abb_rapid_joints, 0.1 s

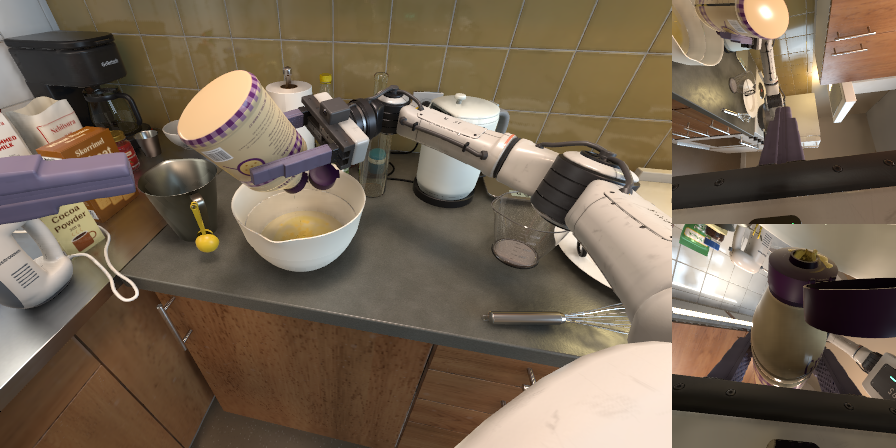R joints 73 52 -66 70 -18 75 79, 545 -161 254, 2 100 -5, -95 0 -30, 72. L joints 88 56 -74 118 -23 35 -148, 377 -19 348, -5 -99 -9, 0 -9 100, 0. Torso joints 383. Camera 142 -47 453, 65 -42 -63, -55 -84 0
T_ROB_R: MoveAbsJ [72.6,52.4,-66.3,70.1,-17.8,74.6,78.8], vmax, fine, tool0;
T_ROB_R: g_MoveTo 71.9;
T_ROB_L: MoveAbsJ [88.4,56.0,-73.6,118.1,-23.5,35.2,-147.7], vmax, fine, tool0;
T_ROB_L: g_MoveTo 0.0;
Set_torso [382.7];

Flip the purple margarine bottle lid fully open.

T_ROB_R: g_MoveTo 64.5;
